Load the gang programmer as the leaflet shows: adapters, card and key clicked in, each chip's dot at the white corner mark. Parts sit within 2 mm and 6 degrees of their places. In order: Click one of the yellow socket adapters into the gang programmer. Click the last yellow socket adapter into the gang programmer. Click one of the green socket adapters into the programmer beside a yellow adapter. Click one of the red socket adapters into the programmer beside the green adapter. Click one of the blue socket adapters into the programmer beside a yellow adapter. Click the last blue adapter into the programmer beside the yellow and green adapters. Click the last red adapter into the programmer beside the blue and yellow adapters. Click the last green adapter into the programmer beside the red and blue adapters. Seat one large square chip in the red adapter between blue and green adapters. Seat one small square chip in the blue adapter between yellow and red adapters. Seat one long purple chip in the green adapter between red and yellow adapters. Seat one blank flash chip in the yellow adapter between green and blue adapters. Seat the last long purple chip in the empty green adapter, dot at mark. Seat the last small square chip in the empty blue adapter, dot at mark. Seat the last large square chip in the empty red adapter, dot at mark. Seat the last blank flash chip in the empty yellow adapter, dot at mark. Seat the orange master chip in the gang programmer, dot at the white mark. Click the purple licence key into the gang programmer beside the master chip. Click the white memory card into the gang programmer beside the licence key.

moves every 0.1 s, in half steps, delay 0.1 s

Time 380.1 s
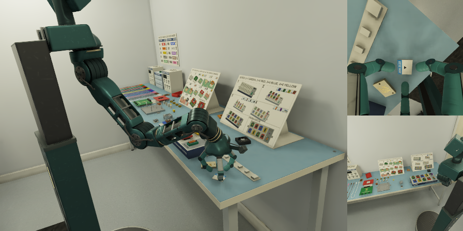C518 R529619432500600501410500456049t500468636i529517637m472516636e461583457

hold
hold
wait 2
R503512501
R503524501500502500500t500502500i498499500m503498500
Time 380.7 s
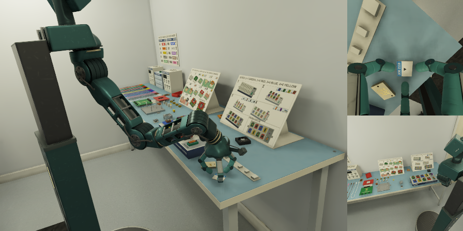C518 R529621432500600500410500456048t500468636i528516637m472516636e460584458

R501518502t500504500i496498500m505497500
Ri495497500
Rt500503500m504498500
Rt500505500i496497500m504498500
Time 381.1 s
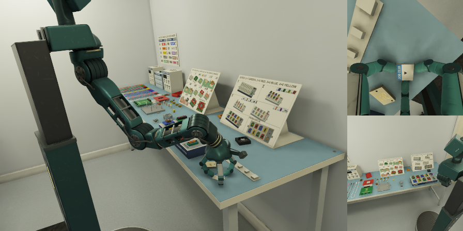C518 R529624432500600500410500457041t500471636i525514637m475514636e460584458

R498502501500502500500t500502499i497498498m502499499
Rt500503498i495497497m504498498
R500502500500500500500
R500502500
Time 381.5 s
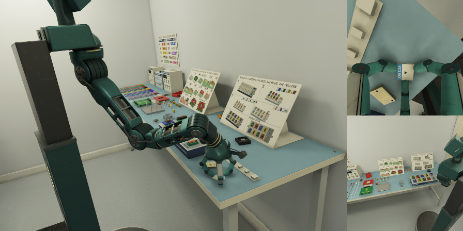C518 R529624432500600500409500458039t500472637i525514637m477513636e460584459

hold
hold
R500488500
R501470504
R509446514499494498500i496497498m502499499
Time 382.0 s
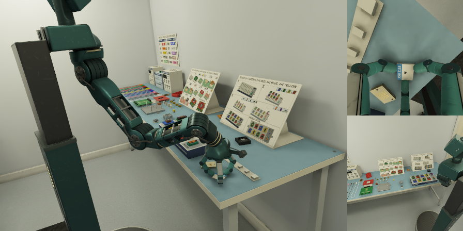C518 R529622433500600500409500458039t500472636i525514637m477513636e460584458

R519430531499488496500i497498498m501499499
R535430564496476495500
R546442596495466493500
R548452615495460491500
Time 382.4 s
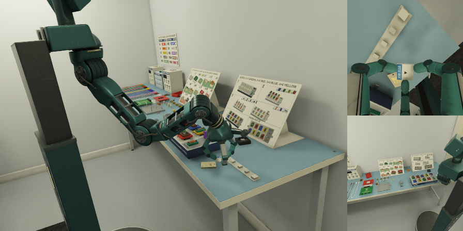C518 R535608443504600498416502446039t500472636i525514636m477513636e465581460

R543460623495458491500
R535464625495458491500
R525468627497458492500
R517474629497458492500
